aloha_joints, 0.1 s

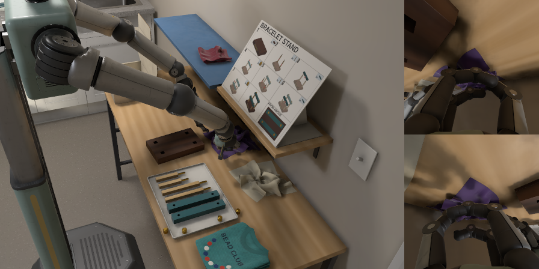R joints 67 16 -122 48 -12 13 -8, 690 -85 57, 34 46 -82, -82 58 -1, 39, tips 0 -25 144, 23 -23 107, 0 32 150, -23 -23 109. L joints 60 20 -101 54 -24 -3 -15, 676 83 51, 38 -37 -85, 70 72 0, 33, tips 0 26 145, 23 22 102, 0 -24 146, -23 20 124. Torso joints 933. Base. Camera 52 -1204 1113, 33 72 -61, 92 -39 3
[1.043, 0.358, -1.756, 0.942, -0.426, -0.056, -0.269, 0.26, 0.000, 0.026, 0.145, 0.023, 0.022, 0.102, 0.000, -0.024, 0.146, -0.023, 0.020, 0.124, 1.173, 0.284, -2.131, 0.832, -0.205, 0.225, -0.144, 0.31, 0.000, -0.025, 0.144, 0.023, -0.023, 0.107, 0.000, 0.032, 0.150, -0.023, -0.023, 0.109, 0.933, 0.000, 0.000, 0.000]

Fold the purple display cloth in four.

[1.038, 0.351, -1.757, 0.927, -0.421, -0.049, -0.273, 0.26, 0.000, 0.026, 0.145, 0.023, 0.022, 0.100, 0.000, -0.025, 0.146, -0.023, 0.021, 0.122, 1.165, 0.276, -2.134, 0.809, -0.201, 0.242, -0.151, 0.29, 0.000, -0.025, 0.143, 0.023, -0.023, 0.105, 0.000, 0.030, 0.149, -0.023, -0.023, 0.107, 0.933, 0.000, 0.000, 0.000]
